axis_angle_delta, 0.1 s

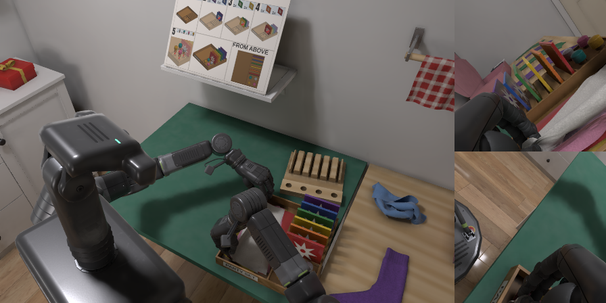R 343 26 56, 8 -26 -96, -29 92 -28, 0, tips 14 44 122, 22 55 125, 4 55 125, -12 51 122, -28 52 109. L 552 90 59, 7 -37 -93, -17 91 -38, 0, tips 16 -45 123, 22 -57 126, 4 -55 124, -13 -51 122, -28 -53 109. Base. Camera -45 -392 956, 51 54 -67, 71 -70 -3

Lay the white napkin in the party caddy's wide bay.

right position: -0.2 0.3 0.0; thumb: 0.1 0.0 0.0; index: -0.1 -0.2 -0.1; middle: 0.0 0.1 0.0; ring: 0.0 0.5 0.0; little: 0.0 0.6 0.0
left position: 0.0 0.2 0.0; rotation: -0.02 0.03 1.00 2.0; thumb: 0.0 0.1 -0.1; index: -0.1 0.4 -0.2; middle: 0.0 -0.1 0.0; ring: 0.0 -0.5 0.0; little: 0.0 -0.5 0.0
